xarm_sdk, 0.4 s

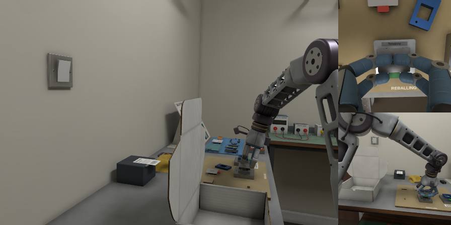R 568 -493 51, 25 0 -97, -1 -100 0, 0, tips 18 -10 128, 18 6 128, -18 15 131, -18 -17 131. Camera 556 549 360, 31 -95 -10, -95 -31 2
arm.set_servo_cartesian([567.8, -492.8, 51.4, 179.9, -14.3, -0.3])
arm.set_gripper_position(1)
arm.move_thumb(18.4, -10.3, 128.4)
arm.move_index(18.4, 5.8, 127.6)
arm.move_middle(-18.4, 15.1, 131.0)
arm.move_ring(-18.4, -17.0, 130.6)

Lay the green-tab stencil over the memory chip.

arm.set_servo_cartesian([566.6, -494.0, 47.3, 178.3, -11.4, 0.0])
arm.set_gripper_position(0)
arm.move_thumb(18.4, -11.0, 128.5)
arm.move_index(18.4, 5.9, 127.4)
arm.move_middle(-18.4, 8.0, 127.8)
arm.move_ring(-18.4, -10.4, 127.4)
